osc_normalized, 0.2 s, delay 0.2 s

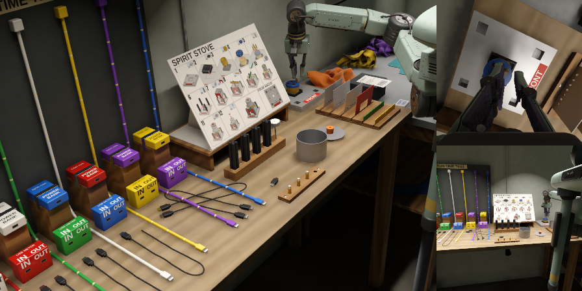R 790 -22 971, 10 -15 -98, -83 -55 0, 15. Base. Camera -483 1326 1703, 70 -52 -49, -63 -78 -8

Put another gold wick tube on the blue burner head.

[-0.272, 0.168, 0.065, -0.001, -0.004, 0.030, 0.59, 0.000, 0.000, 0.000]
